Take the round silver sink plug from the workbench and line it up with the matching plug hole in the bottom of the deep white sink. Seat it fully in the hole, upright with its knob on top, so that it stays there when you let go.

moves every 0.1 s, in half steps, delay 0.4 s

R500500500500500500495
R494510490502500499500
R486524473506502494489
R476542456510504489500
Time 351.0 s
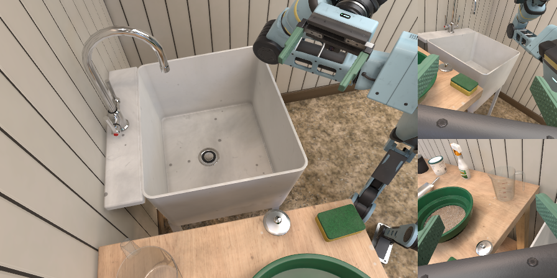C557 R538597347442528424420497560110e534640424 L620617258432507573573496568110e710667232

R469558442513504487489
R468572433515506486500
R470580432517506485488
R476586433517506482500
R480590437521506480488
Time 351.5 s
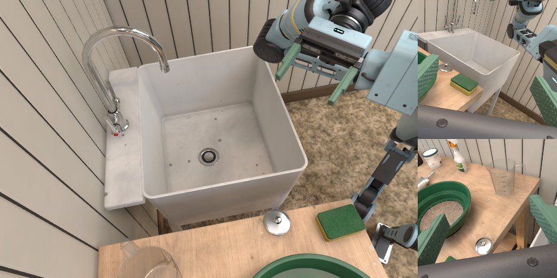C557 R534603340442535427421498561089e534639424 L620617258432507573573496568110e710667232

R488594442523508479500
R496598447524508478488
R501600452523508477500
R506600456523508477495
R506596459521506480500
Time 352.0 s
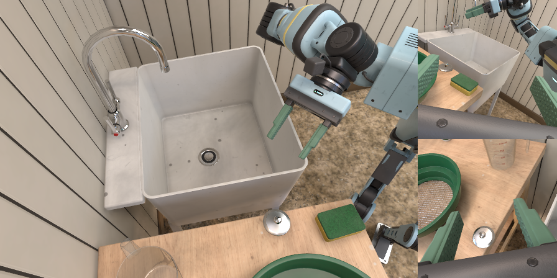C557 R527628321446559440425500567061e537620424 L620617258432508573573496568110e710667232

R501596460514504484500
R496588463508502490500
R493578469
R492560475
R491544482
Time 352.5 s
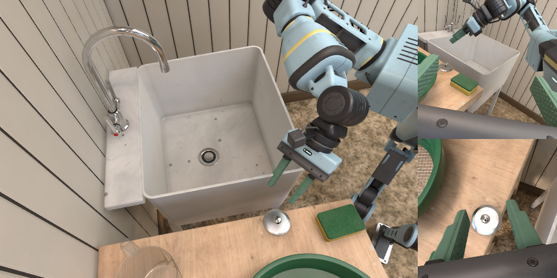C557 R528652310455577456430499571045e538601412 L620617258432507573573496568110e710667232

R494524490500500500500
hold
R500500500
hold
hold
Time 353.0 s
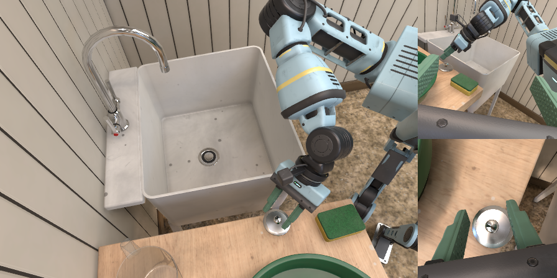C557 R526669303457580458430500571045e534599398 L620617258432507573573496568110e710667232

R504508502
R509520506
R510530508
R509532506499500498496
R507530503
R504526502
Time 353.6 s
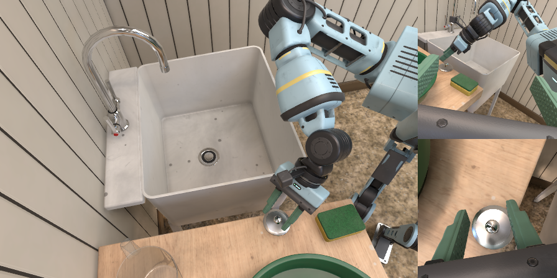C557 R527671304457580458430500571045e533600397 L620617258432507573573496568110e710667232

R501522502
R500516500
R500510500
hold
hold
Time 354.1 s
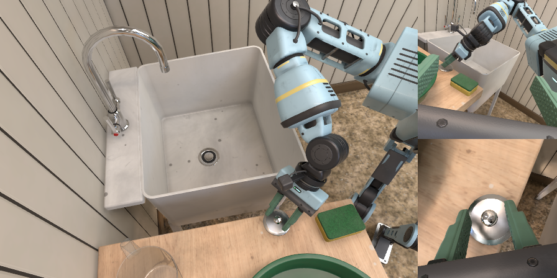C557 R528679305457580458430500571041e532603396 L620617258432507573573496568110e710667232

R500500500500500500460
hold
hold
hold
R500494500
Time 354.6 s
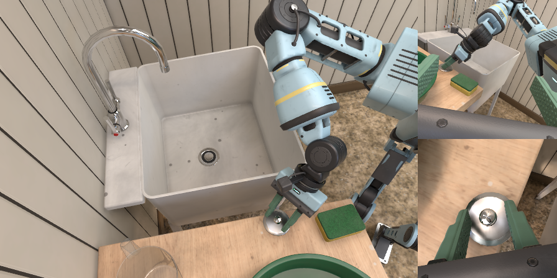C557 R528680305457580458430501571034e531604395 L620617258432507573573496568110e710667232

R500478500
R500460500
R497446507
R492442514
R488454519
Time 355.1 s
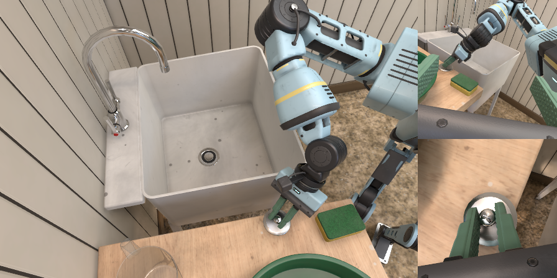C557 R528679305458580458430500571019e531604395 L620617258432507573573496568110e710667232

R486468520
R491484512
hold
hold
R500500500
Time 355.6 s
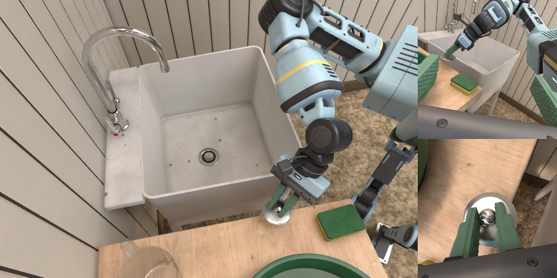C557 R526666308458580458430501571019e534602405 L620617258432507573573496568110e710667232

hold
R495498503500502500500
R488496507500504500500
R479492512500506500500
R472490519500510500500e506500517
R465488523500512500500e509496518
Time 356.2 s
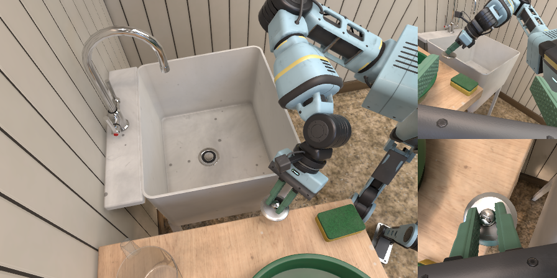C557 R525665309457580458430500572019e534603406 L620617258432507573573496568110e710667232

R458486528501516502500e508498521
R454484535501518502500e509502523
R447484544500520500500e513502532
R443482549500522500500e513504532
R442482554500524500500e512506528
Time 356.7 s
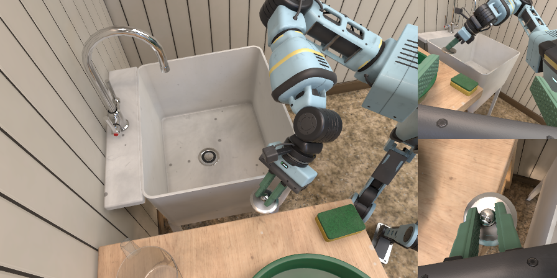C557 R518663314454580461436501577019e535603409 L620617258432507573573496568110e710667232

R440484562501526502500e514506531
R438486568501528502500e514510534
R440488571500528500500
R444492574502530499500
R449496573503528501500e506530529
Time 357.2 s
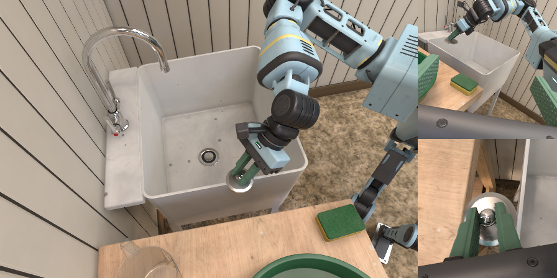C557 R503658326447580471453501588019e538605417 L620617258432507573573496568110e710667232

R455500569501526502500e505534527
R461506563500524500500e503536524
R467508557501522502500e502532520
R471510553501520502500e502530515
R473512549502518499500e502530515
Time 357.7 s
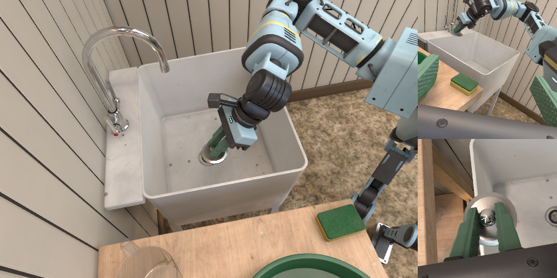C557 R488656345442580486477500597019e541610426 L620617258432507573573496568110e710667232

R478514544502518499500e501528513
R482516539501516502500e502524511
R482516536501514502500e503520510
R485516530500514500500e502518508
R488514526500512500500e499522505
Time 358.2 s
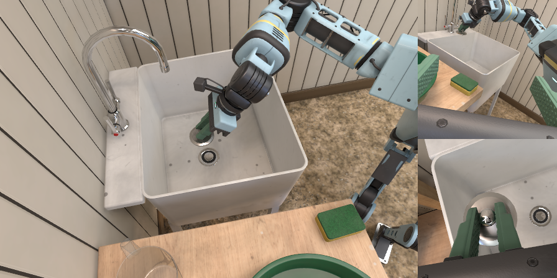C557 R479659361440580498497500600019e542620433 L620617258432507573573496568110e710667232

R490514522500510500500e499522505
R491512520500508500500e500516504
R493512516502506499500e501508502
R495506510500506500500e500506500
R497506507e498510501
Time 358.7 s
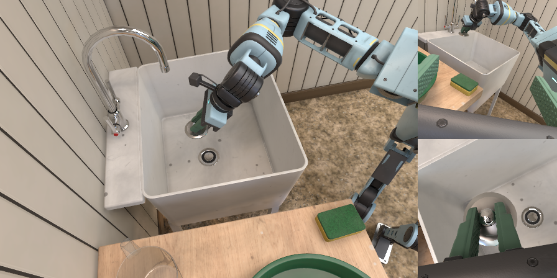C557 R475663368440580505508500600019e543625434 L620617258432507573573496568110e710667232

R498504504500502500500e498508501
R499502503
hold
hold
hold
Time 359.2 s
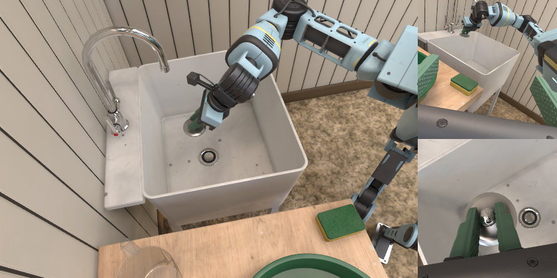C557 R474665372440580508513500599019e543628435 L620617258432507573573496568110e710667232

R497522502500502500500
R494550506500504500500
R492578507500504500500
R491594508500504500500
R489606509501506502500
R488608512501506502500
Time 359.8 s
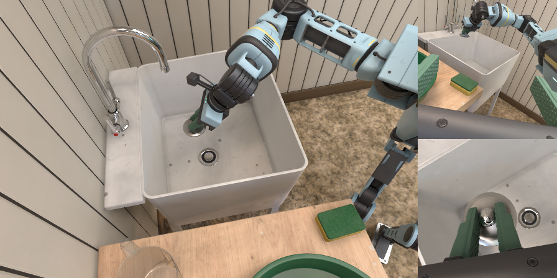C557 R474667372441580508514500599019e543628435 L620617258432507573573496568110e710667232

R490610511500506500500
R490610511498506501500
R489610509498506501500
R489608509500506500500
R491598508500506500500
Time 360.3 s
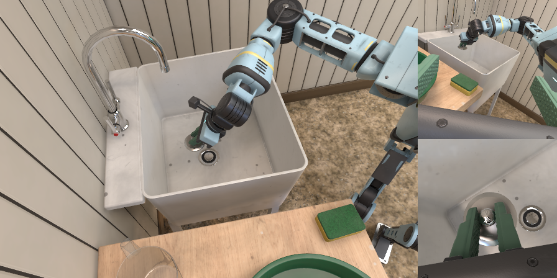C557 R470695375441580512519499598019e539631431 L620617258432507573573496568110e711666232

R492590510500506500500
R494570509
R496550505501502502500
R498526501
R500508500
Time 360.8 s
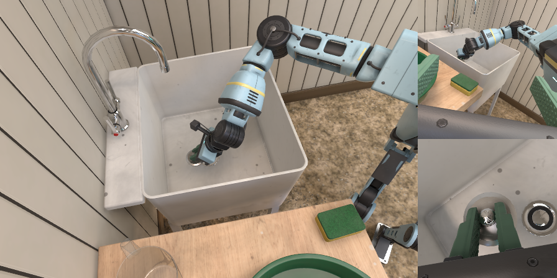C557 R467724377442580515525500597019e534641424 L620617258432508573573496568110e711666232

hold
hold
R506512517500506500500
R514526538500510500500
R521542558500514500500
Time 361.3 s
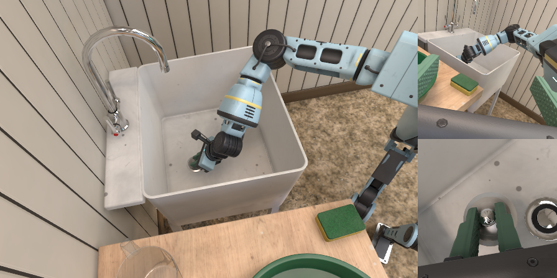C557 R467733378442580516527500596019e533645422 L620617258432507573573496568110e711666232

R526550566499520498500
R528556569499524498500
R525558564500526500500
R521556553500518500500
R515552540500508500500
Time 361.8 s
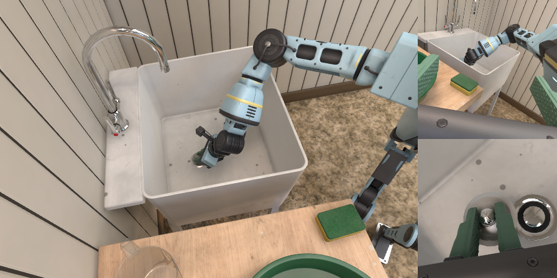C557 R470740387443580521535500594019e534645423 L620617258432507573573496568110e710667232

R512548528
R508542516500502500500
R505534509
R502522503
R500510500
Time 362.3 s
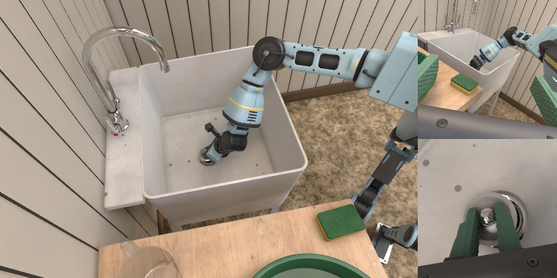C557 R475756402448580529549500587019e534651422 L620617258432507573573496568110e711667232

hold
R500500500
hold
hold
R500504500
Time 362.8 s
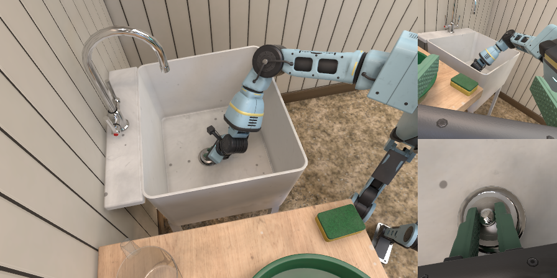C557 R476761403448580529550500587019e534654420 L620617258432507573573496568110e710667232

R500508500
R500510500
R502510499
R502510499
R500512500
R500500500500500500500
hold
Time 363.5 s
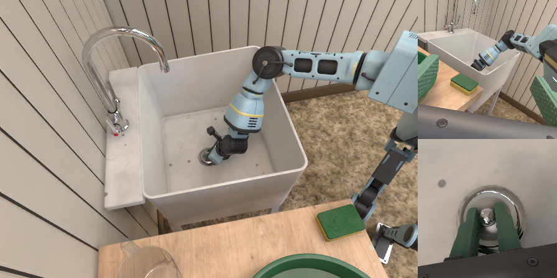C557 R476763403448580529550500587019e534655420 L620617258432507573573496568110e711667232

hold
hold
hold
hold
R500502500500500500521
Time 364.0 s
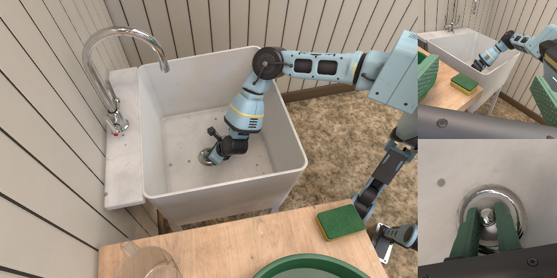C557 R476763403448580529550500587019e534656420 L620617258432507573573496568110e711667232

hold
hold
hold
R500498500502500499506
R500482500
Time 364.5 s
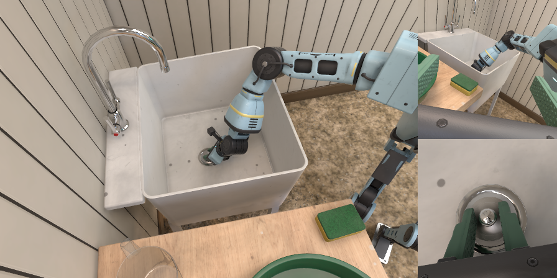C557 R476763403448580530550501587034e534656420 L620617258432507573573496568110e710667232

R500460500499502498508
R502432499
R503410498500500500507
R502398496500492500500
R503394493500482500504
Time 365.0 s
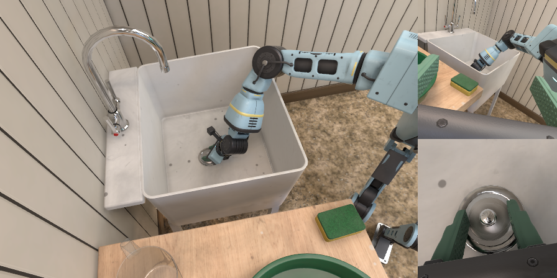C557 R476761403448580530550500587052e534655420 L620617258432507573573496568110e710667232

R505394492500478500500
R506390491500480500503
R506398494500482500500
R506406494499484498500e537434527
R504424495499488498500
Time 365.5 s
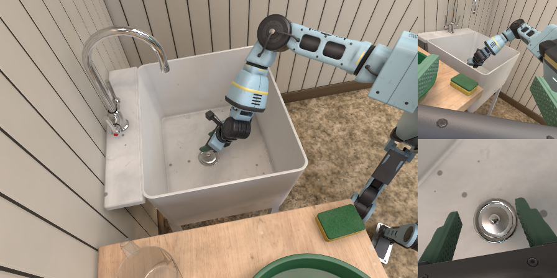C557 R477735402446580525543500591065e537636428 L620617258432507573573496568110e710667232

R502446496500490500500
R501468497
R502488499500498500503
R500498500
hold
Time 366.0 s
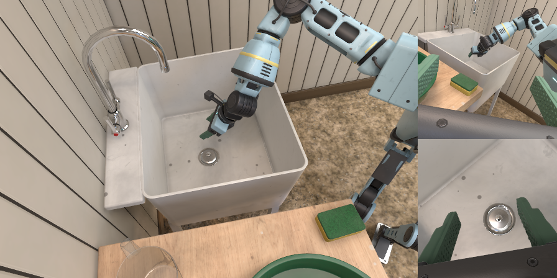C557 R479710400442580517528500596068e547615436 L620617258432507573573496568110e710667232

hold
hold
hold
hold
hold
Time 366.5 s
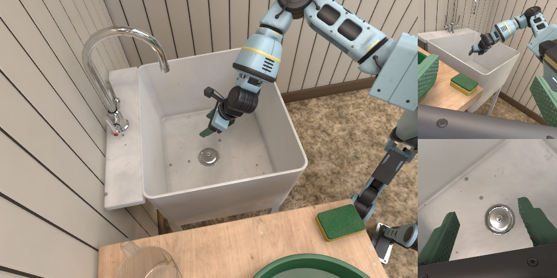C557 R479708400442580516527500596071e548614436 L620617258432507573573496568110e710667232

hold
hold
hold
hold
hold
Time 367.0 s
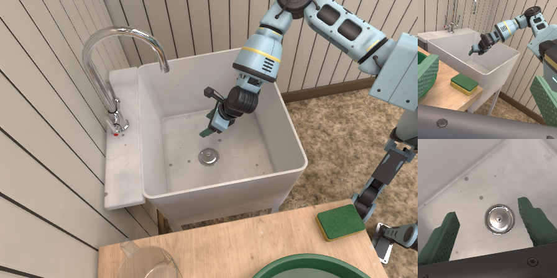C557 R479708400442580516527500596071e548614436 L620617258432507573573496568110e710667232

done
